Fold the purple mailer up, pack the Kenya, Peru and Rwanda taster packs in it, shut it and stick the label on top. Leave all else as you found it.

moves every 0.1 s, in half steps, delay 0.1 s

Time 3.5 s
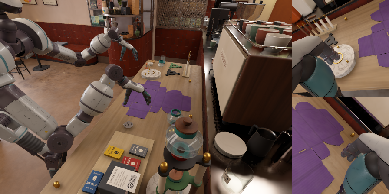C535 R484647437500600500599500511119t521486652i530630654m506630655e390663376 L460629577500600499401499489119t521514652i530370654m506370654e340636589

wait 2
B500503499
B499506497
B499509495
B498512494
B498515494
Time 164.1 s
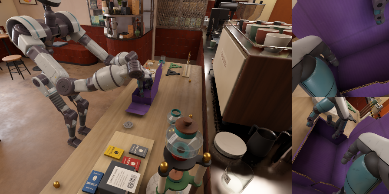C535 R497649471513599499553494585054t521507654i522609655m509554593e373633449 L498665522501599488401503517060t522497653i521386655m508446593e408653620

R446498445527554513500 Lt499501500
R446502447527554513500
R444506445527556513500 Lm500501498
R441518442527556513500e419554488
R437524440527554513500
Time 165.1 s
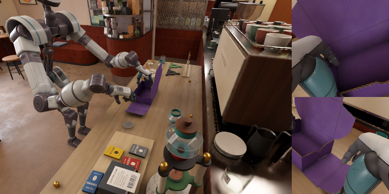C535 R464654444509593536600491498054t521507654i522609655m509554593e332657442 L498665521501599488401503517062t522498653i521386655m508446593e408653620

R446560449521546511500
R462578463515534508500
R486590486507518505500e464534534
R508578513
R521548541500500502500 Lm501501498
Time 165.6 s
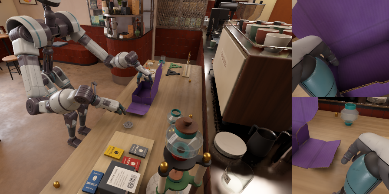C535 R453669435516588545595499468054t521507654i522609655m509554593e319666449 L498665521501599488401503517062t522498653i521386655m508446593e408653620

R527518558498500502500
R528506566496500503500
R528502566489502505500
R530494570479504504500
R528488568470510498500
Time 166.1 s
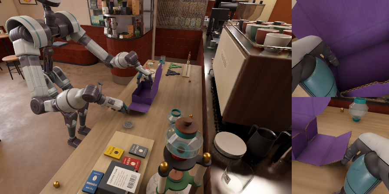C535 R458672450515590540594499467054t521507654i521609655m509554593e322669455 L498665521501599488402503517062t522498653i521386655m509445593e408653620

R523478559463518489500 Lm500501499
R518474551462526483500
R514474546463528477500
R519478545465530476500i501499500
R521482545465530476500
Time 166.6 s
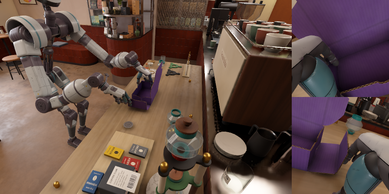C535 R462664463534594504582472451054t521507654i521610655m509554593e321676469 L498665521501599488401503517062t522498653i521386655m509445593e408653620

R524484549466532478500i501498500e504526583
R528488554470532480500e514512552
R532490554474532485500e531500526
R534494551481532492500e548492516 Lm500502499
R537496543488524497500e558486505
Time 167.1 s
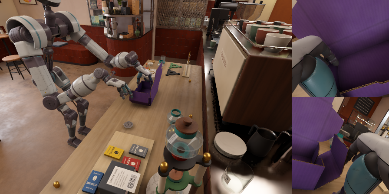C535 R467659473545585473562449441054t521507654i521609655m509554593e326678481 L498665521501599488401503517062t522498653i521386655m509445593e408653620

R545496530496512501500e560476483
R547498510501500506500e552474468
R549498496505490507500e540476469
R544502499505478507500e518482466
R535504506504464502500e496484449
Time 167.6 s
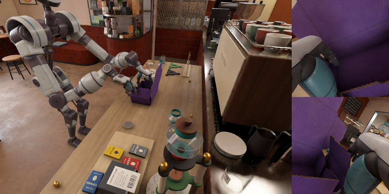C535 R476657478543585470560449439053t522507654i522609655m509554593e337673476 L498665521501599488401503517062t522498653i521386655m508446593e408653620

R531508512504454502500i500501500m500501500e484482434
R527516513507450507500e483476423
R527520513508454515500e501466428
R525528511511464526500e523462440 Lm500501498
R527532509506478535500e553460466
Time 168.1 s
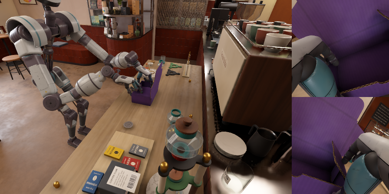C535 R482658482544589489582456464055t522507654i520610654m509555593e337666460 L498665521501599488401503517062t522498653i521386655m508446593e408653620

R527538507496494546500i501498500e576460491
R526538505488502547500
R520534502485506542500
R512524497488504529500i501497501
R508512497494502515500i500497501 Lm501501499
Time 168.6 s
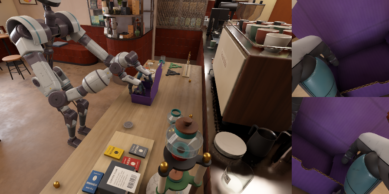C535 R485665483511598483593484468055t522507654i522610654m509555593e354658461 L498665522501599488401503517062t522498653i521386655m508446593e408653620

hold
R506508497i499497500
hold
hold
R490508503i499497500
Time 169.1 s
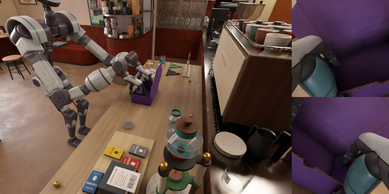C535 R485665483509598482594486469054t522507654i522609655m509555593e355657461 L498665521501599488402503517062t522498653i521386655m509446593e408653620

R473508509
R460508511
R458504513
R456506515i499498500
R460506515e473512493
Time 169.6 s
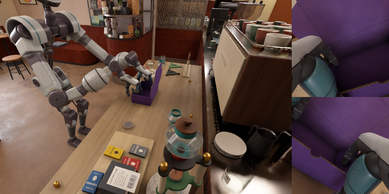C535 R475665486509598482594485469054t522507654i522609655m509555593e348661460 L498665521501599488402503517062t522498653i521386655m509446593e408653620

R466508512
R477506507
R485508504
R492508503
R494508501
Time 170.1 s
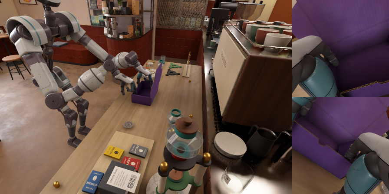C535 R467665489509598482594485468054t522507654i521609655m509555593e344663459 L498665521501599488402503517062t522498653i521386655m509446593e408653620

R494508501
hold
Ri499497500
Ri499496500
Lm500501499
hold
R515506496i499495500
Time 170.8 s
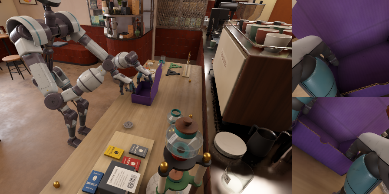C535 R465665489509598482594486469055t522507654i521611654m509555593e343663459 L498665521501599488402503517062t522498653i521386655m508446593e408653620

R533506490
R548506484i499496500
R557508479
R557510479500502504500i500501500
R555512479495500507500i500503500
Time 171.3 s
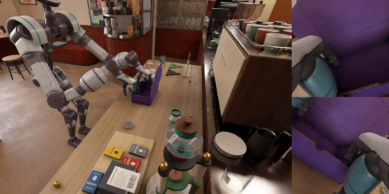C535 R475665486508598482594487468052t522507654i521604655m509555593e349660460 L498665521501599488401503517062t522498653i521386655m508446593e408653620

R551514480492500513500i500504500e548470502
R545520481488500519500i499504500
R537524480485500524500i499504500
R526530483484500530500i499504500
R516526482488504529500
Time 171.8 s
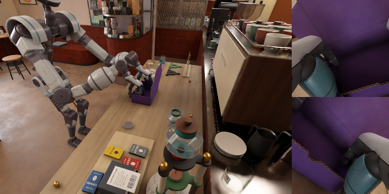C535 R483668482492596472595499470053t522507654i522607655m509555593e362652462 L498665521501599488401503517062t522498653i521386655m508446593e408653620

R507526477493512523500i498504499
R501524474498516516500
Ri496503499
Ri495501500
Lm501501499
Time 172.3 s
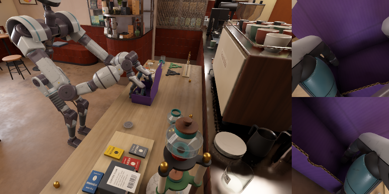C535 R483670481481593469594508466055t522507654i524611654m509555593e367650464 L498665522501599487402503517062t522498653i521386655m508446593e408653621

Ri494500500
Rm500499500
Ri495499499
hold
hold
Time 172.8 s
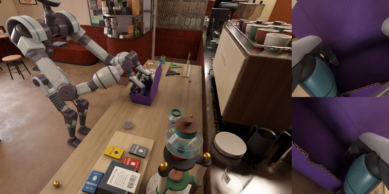C535 R483670481481593469594508466054t522507654i521611654m509554593e367650464 L498665521501599487402503518062t522498653i521386655m509446593e408653621

R503498490500508496500i496498500m499500500
R505486495501510488500
R505476495506510483500
R503474492513508479500i497499499m500501500
R500478486523504479500i498500499
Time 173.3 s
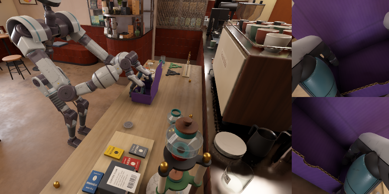C535 R483666482489596473593501463053t522507654i520609655m507554593e365651464 L498665522501599487401503517062t522498653i521386655m509446593e408653621

R500484482531504480500i500500499m501501500
R499490478532504482500i501501500e462520485
R501496478528506485500m502500500
R501500476521506491500i502501501
R503508476516510498500
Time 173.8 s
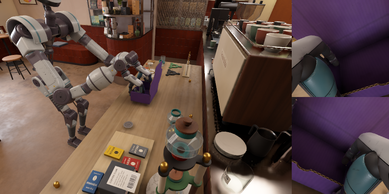C535 R483664482501600492593496464054t522507654i521610654m507554592e358656462 L497665521500599488401502517062t521498653i521386655m509447592e409653619

R501512474512516501500m502501501 Lm500500501
R501512474510518501500
R501514472508518501500
R501514474508516503500m502501501 Lm501499502
R502518480
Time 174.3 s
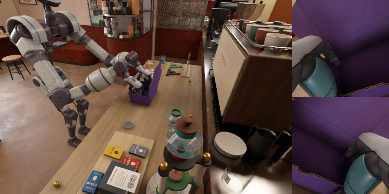C535 R482667480500600494591498458054t522507654i522610655m509555593e357657462 L497666520499599488402501518061t521498653i526388656m509447591e409653619

R504522486 Lm500499503
R502526486 Li494497498m500499504
R501528488504508500500 Li495496498
R501526488 Li494496498m500499505
Rm500500501 Li493495499
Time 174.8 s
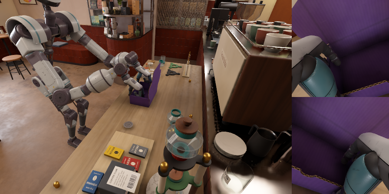C535 R482670480499600495590499457054t522507654i522610655m509555593e356658464 L496666520499599487402502520061t521498653i526388655m509446590e408653620

Li492495499m499499506
hold
Li491496498
R501514488501504504500 Li490497498m500500507
R502512486493500509500 Li489497498
R502508484480494516500
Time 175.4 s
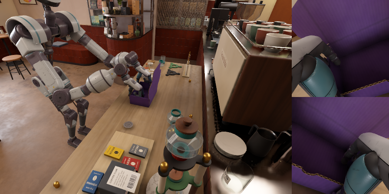C535 R482670479497600491591499458054t522507654i522610655m509555594e357657463 L496666520499599487402502521062t521498653i526386655m509446591e408653620

R502502484469490522500m500500499 Li488497497m499500508
R502490486472494519500 Li488497497
R503478488483502508500 Li487497497
R501474488503506494500 Li486496497m499499508
R500472484522504483500e474510483
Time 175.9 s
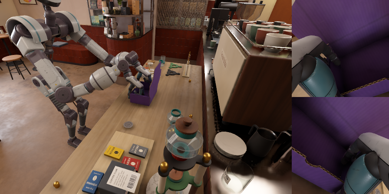C535 R481666478489595472593500463054t522507654i522610655m508555593e362652462 L497666521499599486402502521061t521498653i526387655m509447591e408653621

R499478478533504478500 Li485496497m499499508
R497486473537504478500
R497498473530508486500m502499499 Li484496497m499498508
R497506471519514492500 Li483496496
R500510470510518497500 Li483496496m499498508
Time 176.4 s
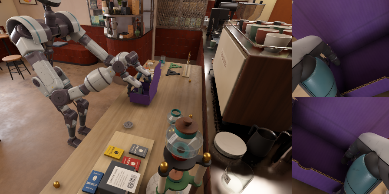C535 R481665478498600494593499464054t522507654i522610655m507555593e356656460 L496666520498599485402502522061t521498653i525387655m508447592e408653621

R498514469506518499500 Li482496496m499498509
R498512469504518497500m502499500 Li481496496
hold
R497502471 Li480497495
Rm503499499
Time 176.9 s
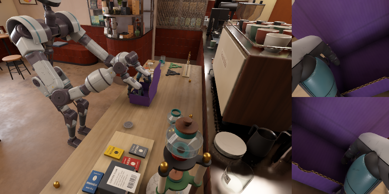C535 R481667478497600494592501461054t522507654i522610655m507554593e356656460 L496666519498599487403502523061t521498653i524386655m508447592e409653620

Li479497495m500497509
R497502471504512497500
R499506474502510498500m503500499 Li478497495
R501512478498506502500
R502516480491504505500
R504518484489502507500
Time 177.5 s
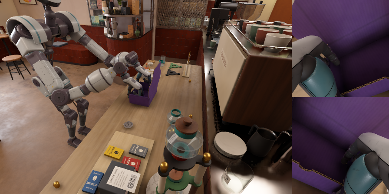C535 R481668477494599490593502464054t522507654i522610655m509554592e358655460 L496666519498599487403501524062t521498653i523386655m509447592e409652620

R505518489482502512500 Lm499496508
R505520493476502515500
R506516497476504515500m501501501
R506514499480504514500 Li480499495m499497509
hold
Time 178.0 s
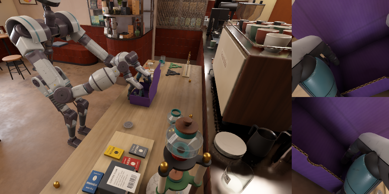C535 R480670476484594469594505465054t522507654i522610655m510555593e364650461 L496666519498599488403501523062t521498653i523385655m509446592e409653620

R506510497498504502500m500499500
Rm499499499
Ri500499500
Li481500495
hold
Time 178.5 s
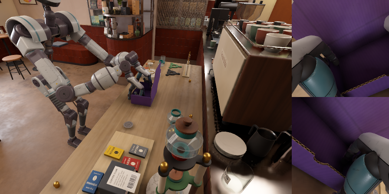C535 R481670476482592466593505465054t522507654i522609655m509555593e365650461 L496666520498599487402501522062t521498653i522385655m509446592e409653620

R504510499 L506556513m498497509
R504510499m500499499 L505556509
R504508500 L504556502
R506508501 L502554500
R508508501 L500554496
